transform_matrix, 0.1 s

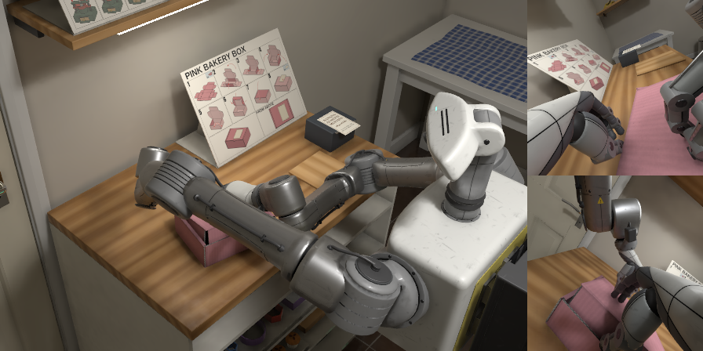R 592 44 963, 28 0 -96, 96 0 28, 64, tips 12 13 134, 26 92 136, 7 93 135, -11 43 71. L 733 10 924, -13 -15 -98, -37 92 -9, 8, tips 17 -39 134, 26 -63 136, 7 -63 135, -11 -43 70. Base. Camera -237 875 2040, 51 -59 -62, -74 -67 3
right matrix: -0.001 0.960 0.281 0.592 1.000 0.001 0.000 0.044 -0.001 0.281 -0.960 0.963; gripper: 0.064; thumb: 0.012 0.013 0.134; index: 0.026 0.092 0.136; middle: 0.007 0.093 0.135; ring: -0.011 0.043 0.071
left matrix: -0.919 -0.373 -0.131 0.733 -0.354 0.924 -0.146 0.010 0.176 -0.088 -0.980 0.924; gripper: 0.008; thumb: 0.017 -0.039 0.134; index: 0.026 -0.063 0.136; middle: 0.007 -0.063 0.135; ring: -0.011 -0.043 0.070
base: 0.000 0.000 0.000

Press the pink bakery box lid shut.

right matrix: -0.001 0.987 0.159 0.583 1.000 0.001 -0.001 0.047 -0.001 0.159 -0.987 0.956; thumb: 0.012 0.012 0.134; index: 0.025 0.092 0.136; middle: 0.006 0.094 0.135
left matrix: -0.918 -0.374 -0.130 0.733 -0.355 0.923 -0.147 0.011 0.175 -0.089 -0.981 0.924; gripper: 0.013; thumb: 0.016 -0.035 0.134; index: 0.025 -0.064 0.135; middle: 0.007 -0.064 0.135; ring: -0.011 -0.044 0.071
